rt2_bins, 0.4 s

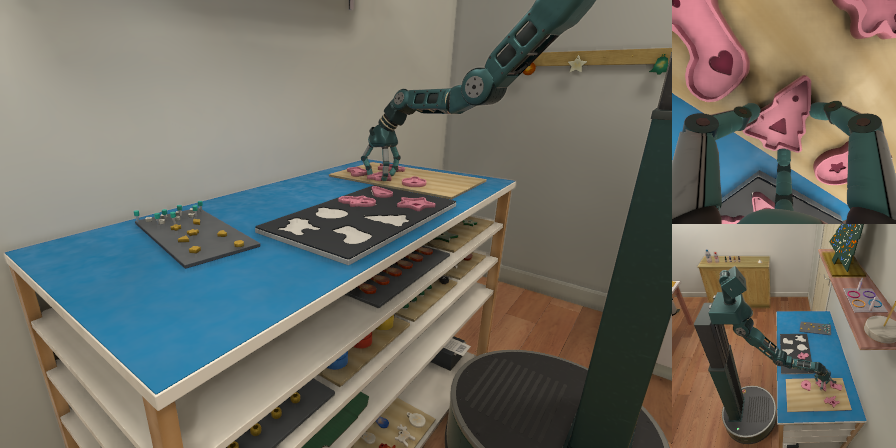R 628 -66 806, 0 0 -100, -97 -26 0, 66, tips 0 -40 152, 36 21 152, -36 21 152. Base. Camera -126 1043 1115, 61 -71 -34, -76 -65 -1

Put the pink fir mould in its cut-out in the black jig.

0 125 132 151 128 128 133 166 128 128 128 128 128 128 128 128 128 128 128 128
